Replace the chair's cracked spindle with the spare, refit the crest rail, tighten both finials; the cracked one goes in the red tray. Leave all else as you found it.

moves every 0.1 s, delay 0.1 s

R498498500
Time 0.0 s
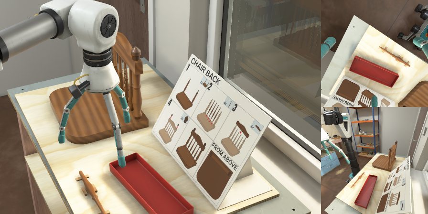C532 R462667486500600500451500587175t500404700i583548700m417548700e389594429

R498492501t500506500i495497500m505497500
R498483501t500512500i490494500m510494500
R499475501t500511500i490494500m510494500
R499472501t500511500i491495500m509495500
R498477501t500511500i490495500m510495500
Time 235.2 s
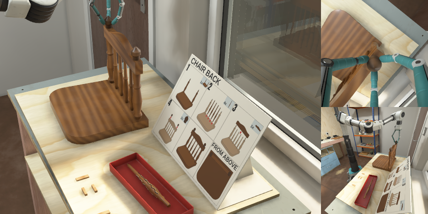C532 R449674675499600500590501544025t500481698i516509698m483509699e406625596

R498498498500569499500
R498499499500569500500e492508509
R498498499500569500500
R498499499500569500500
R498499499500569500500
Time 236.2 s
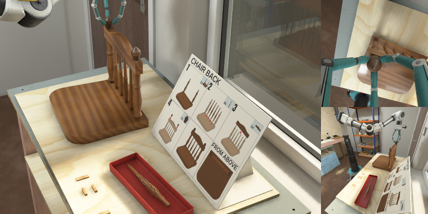C532 R449674675499600500520500402025t500481698i516510698m483509699e398633604

hold
hold
hold
R498498499500499500500t500508498i488494496m513492496
R498498499500495500500t500499500i500500501m500500501
R498499499500477500500i501500500m499500500
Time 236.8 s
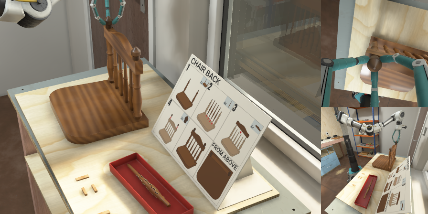C532 R449674675500600500515500401026t500481698i516510698m483510699e398634604

R498499499500456500500t500499500i501501500m499501500
R498499499500441500500t500499500i501501499m499501499
R498498498500434500500t500498500i502501500e513487488
R498498498501432500500i501500500m499501500
R498498498501431500500i502500500
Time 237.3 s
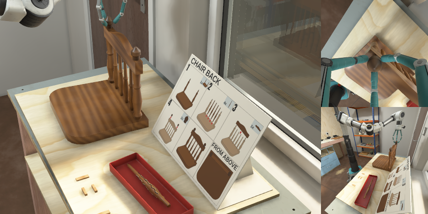C532 R449675675500600500566499425032t500478698i519511698m480511699e400631602

R498498498500431501500t500498500i502501500m498501500
R498498499500431501500t500498501
R498498499500431500500t500498501i502501501
R499498499500431500500
R499499499500431500500t500499500
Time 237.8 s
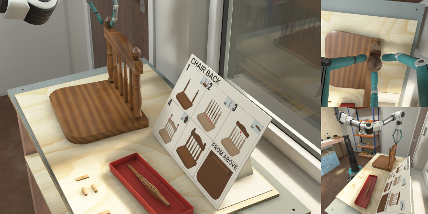C532 R449674675500600500599500513037t500475699i521512699m478512699e404627597

R498499499500431500500
R498498499500431500500
R498498499500431500500e506487495
R498498499500431501500
R498498498500431501500
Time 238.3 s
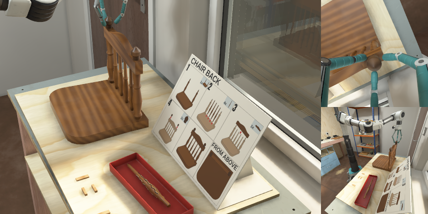C532 R449675675500600500545500589038t500474699i523513700m478512699e407623595

R498498499500431501500
R498498499500431500500
R498498499501431500500
R498498498501431500500
R498498499500431500500
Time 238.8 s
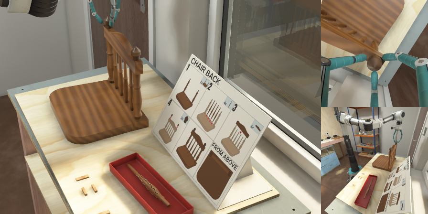C532 R449674675500600500443500582038t500474699i523513700m478512699e409619593

R498498499500431500500
R498498499500431500500
R498499499500431500500
R498499498501431500500
R498498499501431500500
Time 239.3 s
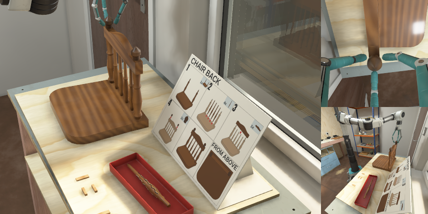C532 R449674675500600499400500508038t500474699i523513700m478512699e409617593

R498498499501431500500e502493499
R498498499500435499500
R499498499500453499500
R498498499500473500500
R498498499
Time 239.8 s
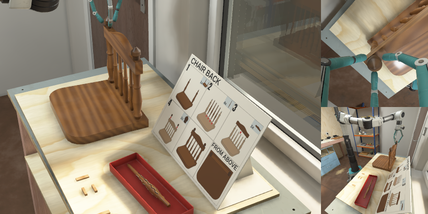C532 R449675675500600500432500426038t500474699i523513700m478512699e410615591

hold
hold
hold
R498498499500502500500t500504500i495498500m503498500
R498498499500503500500
R498498499500504499500t500504500i495497500m503498500
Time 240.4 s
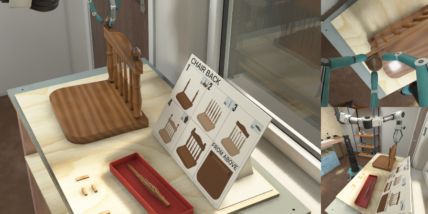C532 R449674675500600500439500420036t500475699i521512700m479512699e410615591

R499498499500507499500t500504501i496497500m503498501
R498498499500525500500t500504501i500499500m503498501
R498498499500546500500t500501500i497498499m501499500
R498499499500561500500t500510495i484492494m514492494
R498499498500568500500t500520492i471486488m526485489e498503504
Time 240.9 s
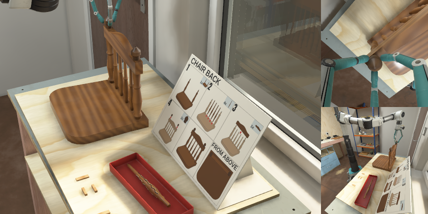C532 R449674675500600500422500438029t500480700i519510700m482511700e410616592

R498498498500571500500t500526489i463482483m533481484
R498498499500572500500t500522492i468484486m528484487
R498498499500572500500t500517495i474487490m523487491
R497498499500572500500t500519494i470485488m526485489
R497498499500572499500t500517495i473487490m523487491
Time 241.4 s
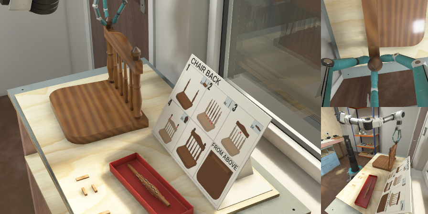C532 R449674675500600500405500530025t500482698i517509699m483509699e410618592

R498498499500572500500t500520493i470486487m526485488
R498498500500572500500t500522492i467484486m530484487
R498498500500573500500t500517494i473488489m523488490e496504507
R498498500500573500500t500520493i470486488m526486489
R498498500500572500500t500523492i467485486m530484487
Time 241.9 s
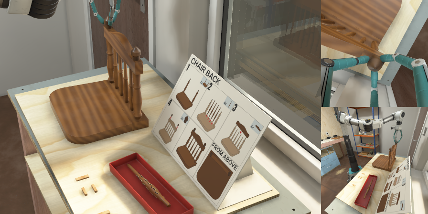C532 R449675675499600500476500597025t500482698i517509699m483509699e408621594

R498498500500572500500t500525490i463483483m533482484
R498498500500572500500
R498498500500572500500
R499498500500572499500t500525491
R499498500500572499500
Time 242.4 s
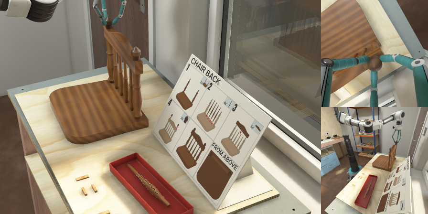C532 R449675675499600500570500572025t500482698i517509699m483509699e406624595

R499498500500573500500e493507509
R499498499500573500500
R499498499500570500500
R499498499500557500500m534484484
R499498499500543500500
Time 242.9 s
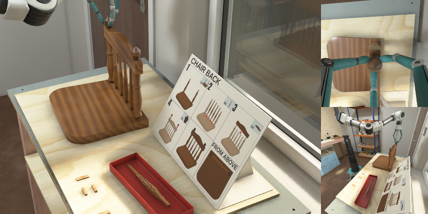C532 R449675675500600500598500478025t500482698i516510699m483509699e403629598

R499498499500532500500
R499498499500527500500
R499498499500525500500
R499498499500525499500t500524491i463485484m533481484e499498505
R500498499500525499500i462487484m532479484
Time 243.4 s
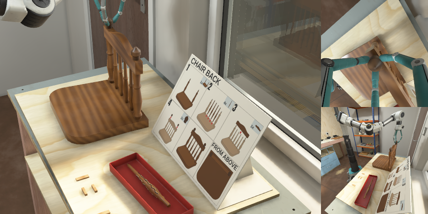C532 R449675675500600501575501434025t500482698i518507699m485512699e401631600

R500498499500524499500i461488484m531477484
R500498498500520500500
R500498498500515500500i460489483m531476484
R500498498500511500500
R499498498500509500500i460491484m530475484
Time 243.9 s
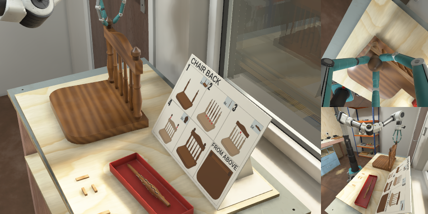C532 R449675675500600500550500414025t500483698i518507699m485512699e400632602

R499498498500508500500
R498498498500498500500m530474484
Ri459492484
hold
Rt501523492i459493483m529474483
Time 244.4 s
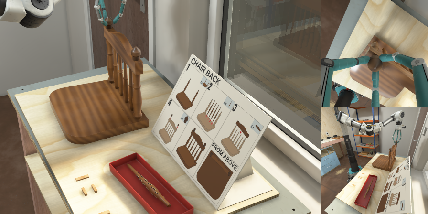C532 R449675675500600500548501412025t500483698i518508699m485512699e400632602

hold
Rt500512496i480494493m516486493
Rt500500499i500499500m501500500
R498498498500500500500t500499500i501500500m499500500
Rt500499500i501501500m499501500
Rt500499500i500502500m498501500
Rt500498500i501502500m498501500
Rt500491501i507506500m493503500
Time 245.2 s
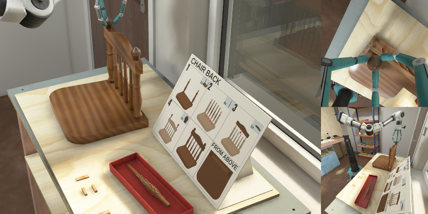C532 R449675675500600500549500413031t500479698i521509700m482513699e400632601

Rt500491501i506505500m493502500
Rt500494501i504504500
Rm497500500
Ri500501500
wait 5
R497499499
hold
hold
hold
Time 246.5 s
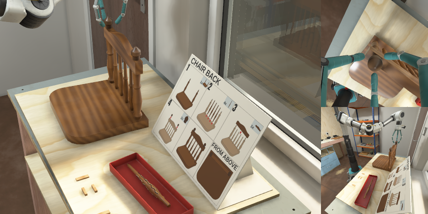C532 R448675675500600500549501413048t500470699i526515700m474515699e400632601

R498488499
R498478498
R495466497e511478495
R490460493e520471483
R480460486e527469466
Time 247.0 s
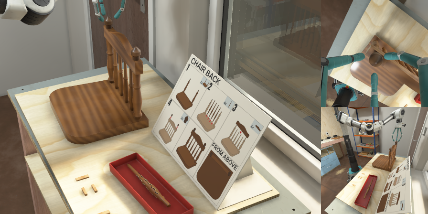C532 R448668675500600500549500413048t500470699i526515700m474515699e401630602

R469464478e529471457
R460470474e526476453
R457475472e522478456
R461480475e515485465
R469485481e510488475
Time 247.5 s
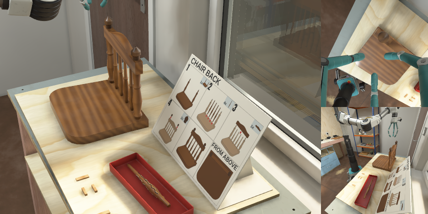C532 R436655667501600501549500413048t500470699i526515700m474515699e412619585

R480490488
hold
hold
hold
hold
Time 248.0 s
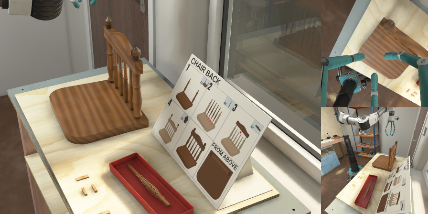C532 R429652663500600500549500413048t500470699i526515700m474515699e414616579

hold
hold
hold
hold
hold
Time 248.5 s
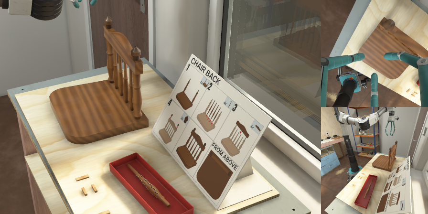C532 R429652663500600500549501413048t500470699i526515700m474515699e414616579

hold
hold
hold
hold
hold
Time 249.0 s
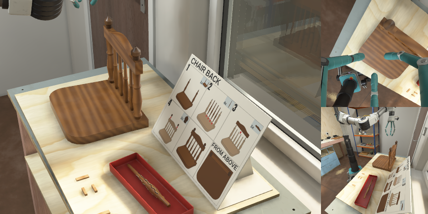C532 R429652663500600500549501413048t500470699i526515700m474515699e414616579

done
